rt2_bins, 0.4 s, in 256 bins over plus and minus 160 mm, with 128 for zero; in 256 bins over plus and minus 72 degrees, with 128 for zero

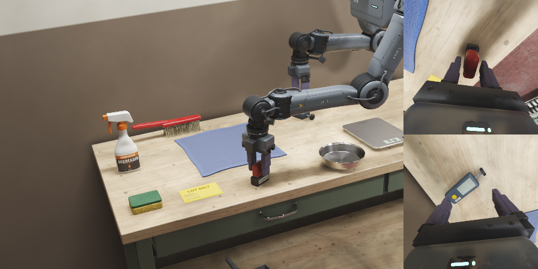R 246 -205 111, 0 0 -100, 0 100 0, 94. L 550 240 54, 0 0 -100, -57 82 0, 44. Camera 920 1591 843, -13 -90 -42, -98 18 -8

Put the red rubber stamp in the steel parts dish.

0 128 128 128 128 128 128 0 128 128 128 129 129 128 149
